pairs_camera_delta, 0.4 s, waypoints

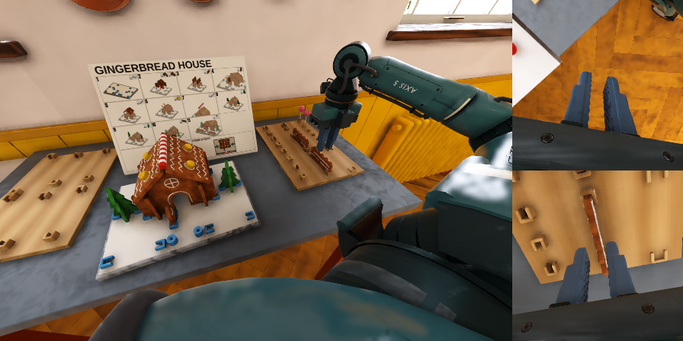R 197 -72 492, 0 74 67, 95 -22 24, 19. L -500 68 33, -1 74 68, 79 42 -45, 15. Base. Head -32 43. Camera 363, 0 -73 -68

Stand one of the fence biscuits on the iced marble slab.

R: position x=+0 y=+29 z=+26 rotation rx=+0.3 ry=+0.0 rz=+0.5 | base forward=+0 left=+0 turn_left=+0.0
